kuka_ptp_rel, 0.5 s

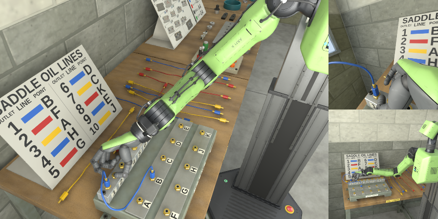R joints 9 33 91 -54 95, 594 -432 105, 64 17 -75, 30 -95 5, 15, tips 17 26 106, 17 68 108, 7 43 73, -10 40 66. Torso joints 807. Base. Camera 883 -119 706, -67 -35 -65, -48 88 3

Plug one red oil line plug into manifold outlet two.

PTP_REL {A1 -24.55, A2 15.91, A3 24.45, A4 -8.88, A5 18.82}
GRIP(14.4)
SET_middle({middle_x 0.0, middle_y 0.1, middle_z 1.0})
